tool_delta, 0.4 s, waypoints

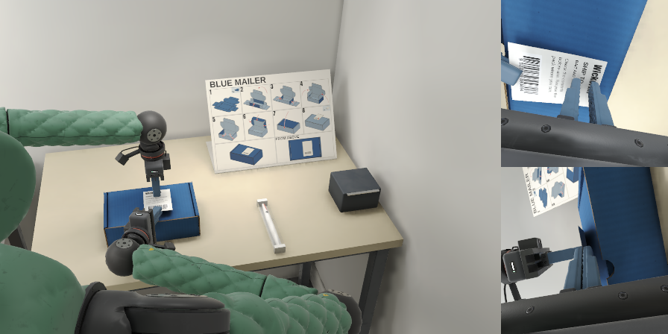R -236 937 1066, 21 16 96, 3 99 -17, 0. L -251 936 1157, -1 100 -1, -21 0 98, 13. Base. Camera 1880, 1 59 81, 100 -2 0

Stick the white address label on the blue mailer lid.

R500500499500500500499 L500499510500500500500 B500500500
